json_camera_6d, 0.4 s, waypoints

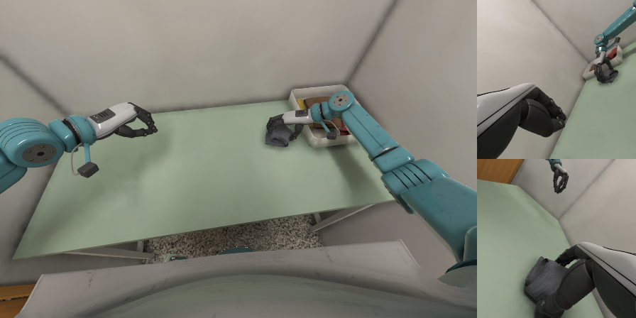R 167 -97 671, -26 46 85, -93 -34 -10, 80, tips 15 1 125, 21 93 126, 4 98 126. L -245 -83 480, 27 14 95, -51 86 2, 0, tips 14 -42 123, 22 -50 125, 4 -50 126. Base. Head -5 58. Camera 1350, 0 -53 -85
{"right": {"position": [0.167, -0.097, 0.671], "rotation": [-0.249, 0.821, -0.514, -0.934, -0.344, -0.098], "gripper": 0.080, "thumb": [0.015, 0.001, 0.125], "index": [0.021, 0.093, 0.126], "middle": [0.004, 0.098, 0.126]}, "left": {"position": [-0.245, -0.083, 0.480], "rotation": [0.813, 0.494, -0.308, -0.514, 0.857, 0.017], "gripper": 0.000, "thumb": [0.014, -0.042, 0.123], "index": [0.022, -0.050, 0.125], "middle": [0.004, -0.050, 0.126]}, "base": [0.000, 0.000, 0.000], "head": [-0.086, 1.014]}

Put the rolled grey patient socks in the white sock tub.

{"right": {"position": [0.166, -0.097, 0.673], "rotation": [-0.248, 0.823, -0.511, -0.937, -0.338, -0.088], "gripper": 0.046, "thumb": [0.015, 0.019, 0.124], "index": [0.021, 0.077, 0.126], "middle": [0.004, 0.080, 0.126]}, "left": {"position": [-0.245, -0.083, 0.480], "rotation": [0.813, 0.494, -0.308, -0.514, 0.857, 0.017], "gripper": 0.000, "thumb": [0.014, -0.043, 0.122], "index": [0.022, -0.048, 0.125], "middle": [0.005, -0.050, 0.124]}, "base": [0.000, 0.000, 0.000], "head": [-0.087, 1.013]}
